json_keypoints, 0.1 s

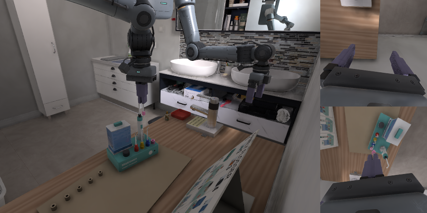R 323 -246 1076, 1 0 -100, -87 -50 -1, 3. L 518 266 1013, 0 0 -100, 0 100 0, 94. Base. Camera 823 -595 1320, -69 60 -41, 65 76 0
{"right": {"points": [322.0, -246.1, 1196.1, 332.5, -240.3, 1076.1, 312.9, -251.7, 1076.0]}, "left": {"points": [517.5, 265.5, 1133.1, 517.6, 322.6, 1013.1, 517.5, 208.6, 1013.1]}, "base": [0.0, 0.0, 0.000]}

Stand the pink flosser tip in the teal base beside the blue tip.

{"right": {"points": [322.1, -222.3, 1208.2, 330.6, -215.6, 1088.3, 314.8, -228.4, 1088.1]}, "left": {"points": [517.7, 265.7, 1133.2, 517.7, 322.7, 1013.1, 517.7, 208.7, 1013.2]}}
